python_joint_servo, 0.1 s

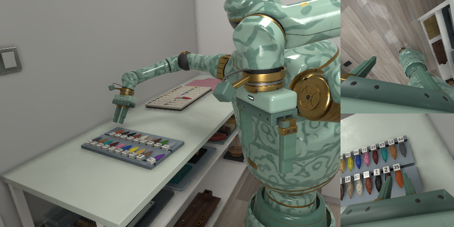R joints 118 78 -113 84 -78 61 -60, 584 -465 76, 44 37 -81, 63 -78 -1, 29. L joints 29 129 6 132 164 -98 66, 337 333 250, -4 0 -100, 1 -100 0, 110. Torso joints 192. Base. Camera 589 714 490, -20 -92 -33, -96 24 -10
right.servo_j([2.056, 1.364, -1.972, 1.474, -1.357, 1.057, -1.054])
right.gripper.move(0.029)
left.servo_j([0.506, 2.255, 0.111, 2.303, 2.858, -1.710, 1.147])
left.gripper.move(0.110)
torso.move(0.192)
base.move(0.000, 0.000, 0.000)

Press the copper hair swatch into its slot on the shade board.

right.servo_j([2.042, 1.337, -1.963, 1.451, -1.330, 1.051, -1.080])
